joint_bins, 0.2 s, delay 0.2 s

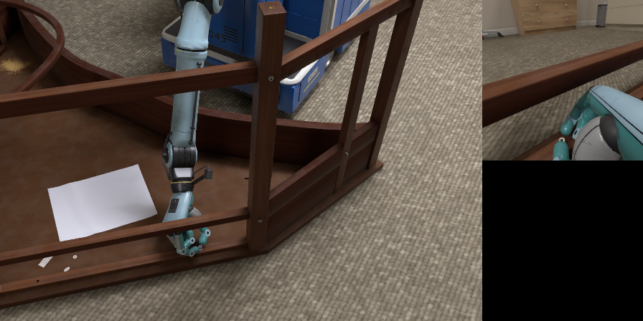R joints -16 104 28 22 -34 -27 69, 974 316 44, 3 59 -80, 100 -5 0, 3, tips 21 41 128, 21 71 129, 7 52 88, -12 48 79, -26 47 70. Camera 1666 823 1287, -60 -34 -72, -51 86 2

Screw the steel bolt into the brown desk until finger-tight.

128 129 128 127 129 127 128 6 128 128 128 128 128 128 128 128 128 128 128 128 128 128 128
